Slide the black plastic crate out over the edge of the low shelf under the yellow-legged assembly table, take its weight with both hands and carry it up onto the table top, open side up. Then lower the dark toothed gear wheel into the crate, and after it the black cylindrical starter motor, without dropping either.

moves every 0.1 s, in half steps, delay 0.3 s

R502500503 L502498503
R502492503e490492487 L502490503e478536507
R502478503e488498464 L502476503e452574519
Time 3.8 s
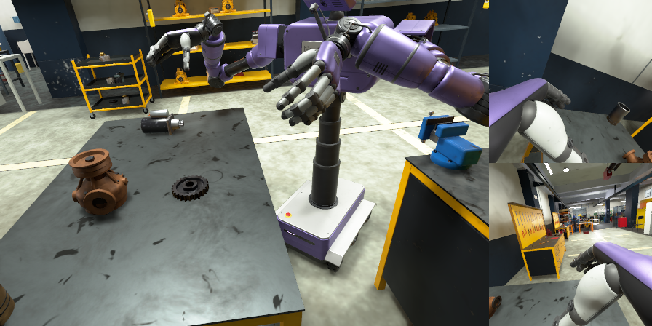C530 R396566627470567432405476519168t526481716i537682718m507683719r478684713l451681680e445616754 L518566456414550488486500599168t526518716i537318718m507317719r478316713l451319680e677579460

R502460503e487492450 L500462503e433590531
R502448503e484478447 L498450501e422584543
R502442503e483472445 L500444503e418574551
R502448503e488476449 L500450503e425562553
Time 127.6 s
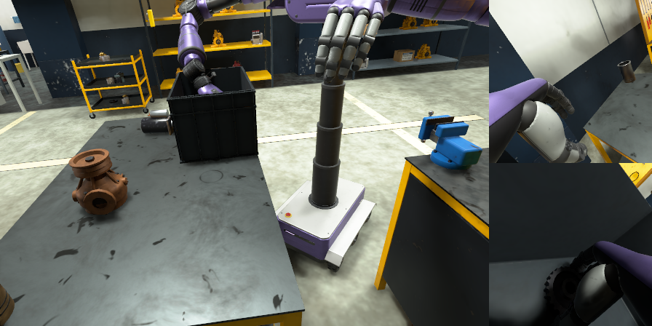C530 R464649597502600502578500437161t526490718i537674720m507680719r478675713l451675683e424514716 L553550453471592474536535586089t527476718i537360719m507360720r478359713l452355692e702524469

R503454500m500498501
R502434499m500496500e493476488
R502422499t500505500i500494500m500494500r500493500l500494503e493472490
R499412498502502499500t500511500i500488500m500489500r500488500l500490505e494474492
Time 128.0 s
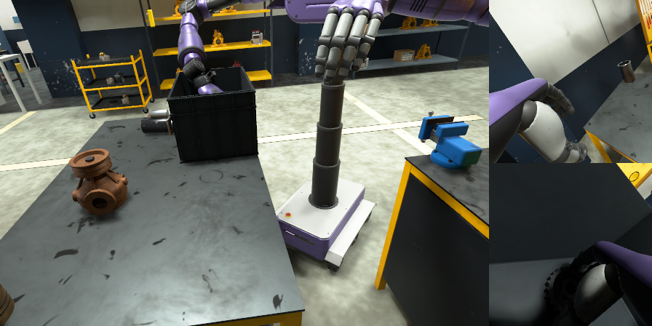C530 R464644597501600503578501437160t526490718i537674720m507678720r478675713l452673684e424512718 L552550453471592474536535586089t527476718i537360719m507360720r478359713l452355692e702524469

R497406500502502499500i500489500m500488500r500488500l500495502e495474496
R494398499502502499500t500509500i500496500m500488500r500495500l500497501e495470496
R494394499502504499500t500502500i500496500m500495500r500496500l500499501e495468494
R493394500500504497500t500502500m500496500
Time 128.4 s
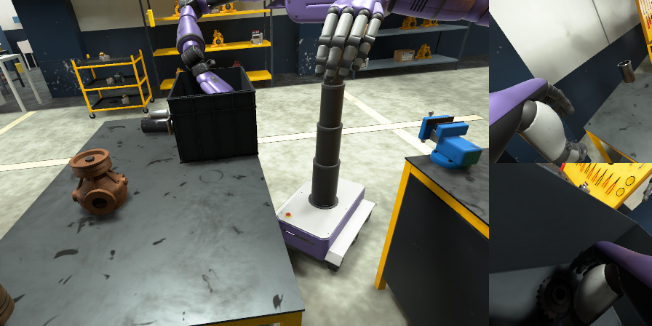C530 R464626596500600502577501436139t526500718i537663720m507666719r478664713l452664688e423503723 L553550453471592474536535586089t527476718i537360719m507360720r478359713l452355692e702524469

R490394500500504497500t500498500i500501500m499500500r500498500
R487396500499506496500t500505500i500499500m500498500
R486394498499508496500t500499500m500499500e497476492
R485394497499508496500t500502500i500498500e495474491
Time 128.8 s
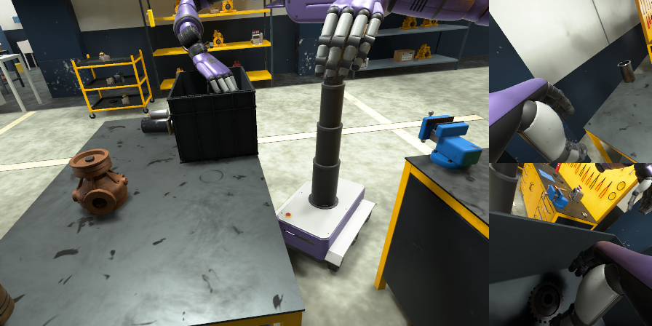C530 R463606596500600500575500434131t526503718i536659720m507660719r478660713l452661689e424496731 L553550453471592474536535586089t527476718i537360719m507360720r478359713l452355692e702524469

R482394496496510495500t500507500i500496500m500497499e497478490
R474400499495512494500t500498500i501500500m500500499e499480498
R460404503495514494500t500501500i500498500m500499500e500484500
R443414508495518491500t500497500i500502500m500502501
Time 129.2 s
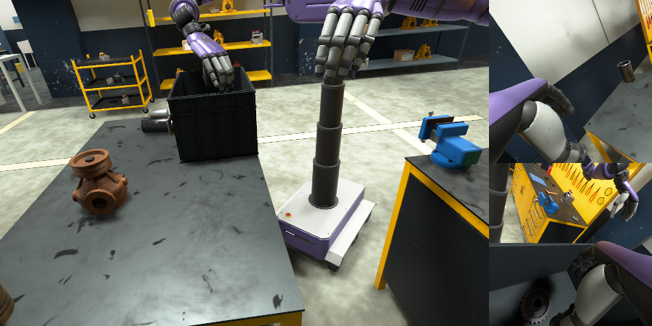C530 R459581594502600496570496429127t526505718i536658720m507659719r478660713l453660690e426489738 L553550453471592475536535586089t527476718i537360719m507360720r478359713l452355692e702524469

R426426512494522489500
R411446515494524489500t500499499
R402464520494524492500
R397480524495526491500
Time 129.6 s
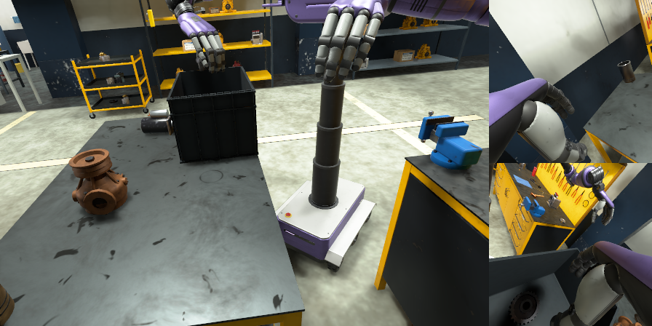C530 R448562595507599490560488421127t526505718i537658720m507659720r478660713l453660690e430486747 L553550453471592474536535586089t527476718i537360719m507360720r478359713l452355692e702524469

R394488526497526492500
R395494528498526494500
R396500529498526497500
R398504531499524498500e488500481
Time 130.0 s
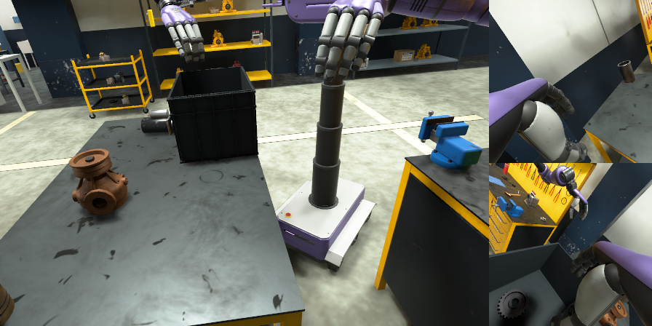C530 R426556598512598484543480412128t526505717i537659720m507660720r478660713l453660690e433487755 L553550453471592474536535586089t527476718i537360719m507360720r478359713l452355692e702524469

R399508532500524500500e485498477
R397510534501522502500
R401518536503522500500
R406528535502522503500
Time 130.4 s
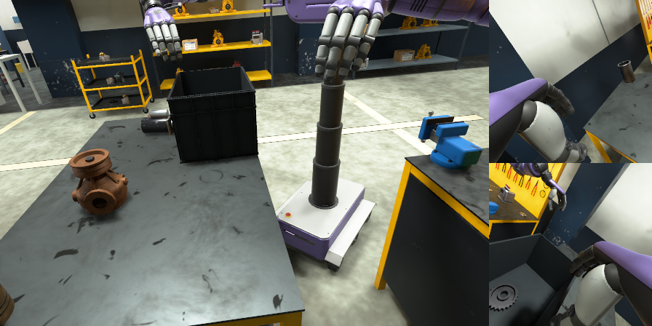C530 R407557603513597481529478407128t526505717i537659720m507659720r478660713l453660690e435487758 L553550453471592474536535586089t527476718i537360719m507360720r478359713l452355692e702524469

R414546533505520506500
R428564530506516505500
R443582524506514505500
R456594519508514507500
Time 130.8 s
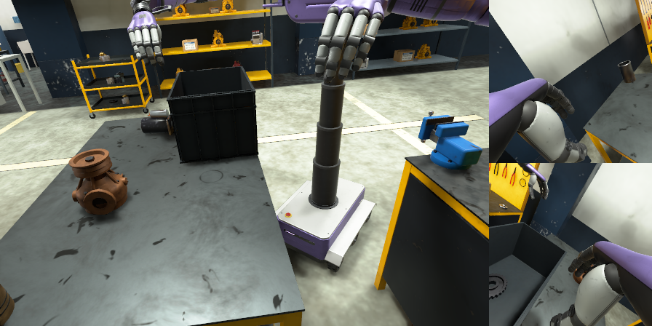C530 R383563611511597480512479403128t526505717i537659720m507660720r478660713l452660690e435488758 L553550453471592474536535586089t527476718i537360719m507360720r478359713l452355692e702524469

R469600516509512508500e477516454
R478602514507510510500e476514453
R486600511506508508500
R490600507506506508500
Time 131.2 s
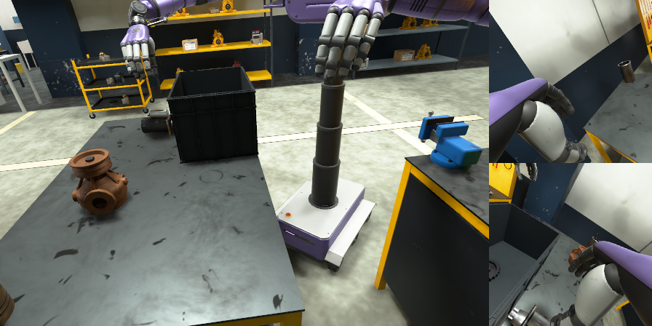C530 R374580614509598484504484401128t526504717i537659720m507660720r478660713l452660690e433491755 L553550453471592474536535586089t527476718i537360719m507360720r478359713l452355692e702524469

R494592505505506506500 L501496502
R499580506505506506500
R502558506
R504528505
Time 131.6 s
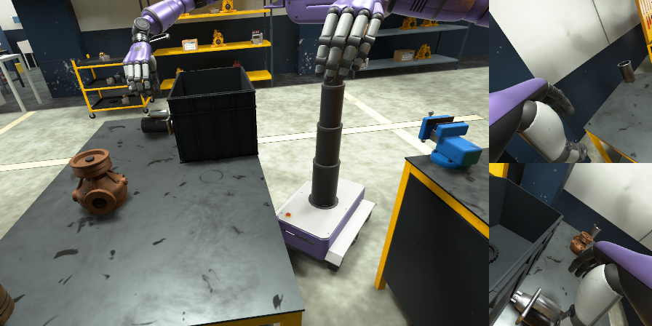C530 R370604616506599489499489401128t526504717i537659720m507660720r478660713l453660690e431494750 L553550453471592474536535586089t527476718i537360719m507360720r478359713l452355692e702524469

hold
hold
R502498503501500502500
hold
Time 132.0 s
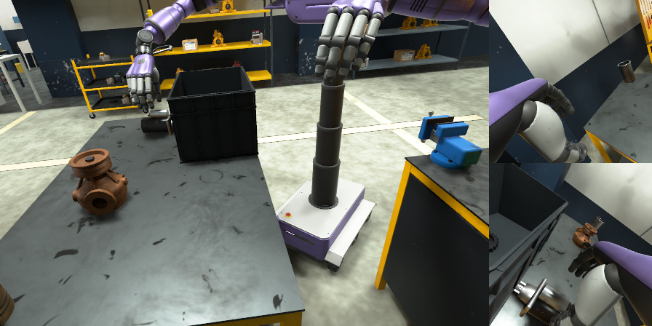C530 R370612616504599490498490400128t526504717i537659720m507660720r478660713l453660690e431496749 L553550453471592474536535586089t527476718i537360719m507360720r478359713l452355692e702524469

hold
hold
hold
R501496502
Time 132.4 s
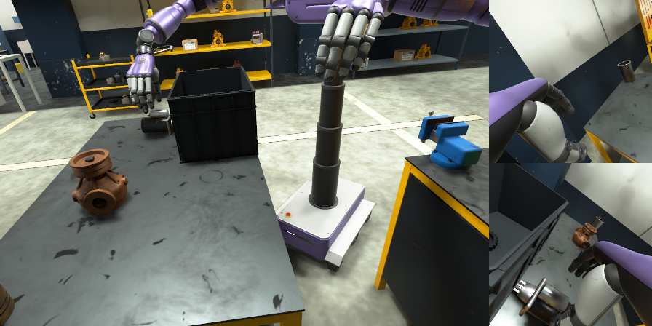C530 R370611616504599491498491400128t526504717i537659720m507660720r478660713l453660690e431496749 L553550453471592474536535586089t527476718i537360719m507360720r478359713l452355692e702524469

hold
hold
hold
R505522504502500499500t500506500i500496500m500495500r500495500l499497501
